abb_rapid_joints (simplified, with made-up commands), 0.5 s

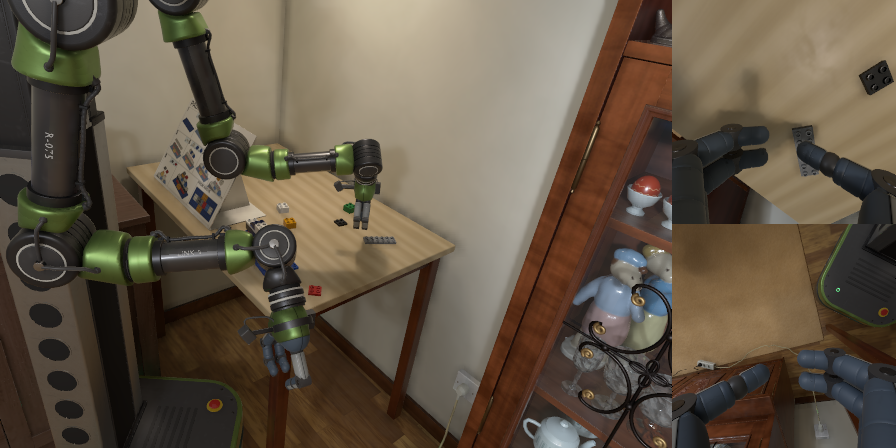R joints -6 -19 116 -43 -81 -114, 370 -278 58, -1 -12 -99, -51 86 -10, 25, tips 0 -22 130, 12 20 130, -12 20 130. L joints 1 9 91 -38 -90 -102, 542 295 69, 4 -2 -100, 14 99 -2, 24, tips 0 20 128, 12 -22 130, -12 -21 130. Torso joints 675. Base. Camera 384 -860 698, 7 87 -48, 99 -2 11
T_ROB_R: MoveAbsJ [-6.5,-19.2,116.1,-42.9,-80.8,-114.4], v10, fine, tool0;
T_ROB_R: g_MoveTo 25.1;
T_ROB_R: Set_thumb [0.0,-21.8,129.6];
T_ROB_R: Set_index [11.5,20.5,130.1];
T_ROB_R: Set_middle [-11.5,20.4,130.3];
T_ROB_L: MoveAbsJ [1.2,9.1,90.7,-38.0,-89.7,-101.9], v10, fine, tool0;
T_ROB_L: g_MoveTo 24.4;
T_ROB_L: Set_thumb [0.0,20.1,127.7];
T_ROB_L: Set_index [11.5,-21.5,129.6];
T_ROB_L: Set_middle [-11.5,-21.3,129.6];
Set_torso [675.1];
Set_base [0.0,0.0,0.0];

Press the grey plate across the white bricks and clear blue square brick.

T_ROB_R: MoveAbsJ [-6.5,-19.3,116.2,-42.9,-80.8,-114.3], v10, fine, tool0;
T_ROB_R: Set_thumb [0.0,-22.0,128.7];
T_ROB_R: Set_index [11.5,20.0,130.3];
T_ROB_R: Set_middle [-11.5,20.0,130.4];
T_ROB_L: MoveAbsJ [3.6,24.6,65.3,-40.0,-92.1,-86.9], v300, fine, tool0;
T_ROB_L: g_MoveTo 28.2;
T_ROB_L: Set_thumb [0.0,23.2,129.4];
T_ROB_L: Set_index [11.5,-22.8,131.1];
T_ROB_L: Set_middle [-11.5,-22.6,131.1];
